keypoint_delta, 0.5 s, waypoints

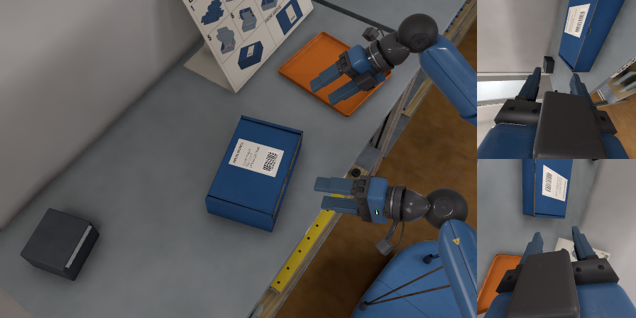R 162 814 685, -74 67 -7, -67 -74 -6, 60. L 141 845 444, -90 31 32, 29 95 -10, 60. Base. Camera 1818, -3 85 53, 100 4 0

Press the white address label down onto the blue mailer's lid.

done
